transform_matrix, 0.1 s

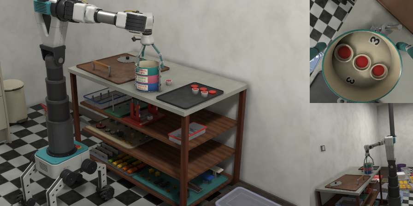R 409 -384 142, 1 0 -100, 100 2 1, 168, tips 0 -90 199, 78 45 199, -78 45 199. Base. Camera -1514 -2126 995, 69 61 -39, 66 -75 0
matrix: -0.023 1.000 0.011 0.409 1.000 0.023 0.004 -0.384 0.004 0.011 -1.000 0.142; gripper: 0.168; thumb: 0.000 -0.090 0.199; index: 0.078 0.045 0.199; middle: -0.078 0.045 0.199
base: 0.000 0.000 0.000

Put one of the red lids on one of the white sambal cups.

matrix: -0.028 1.000 0.010 0.410 1.000 0.028 0.004 -0.384 0.004 0.011 -1.000 0.157
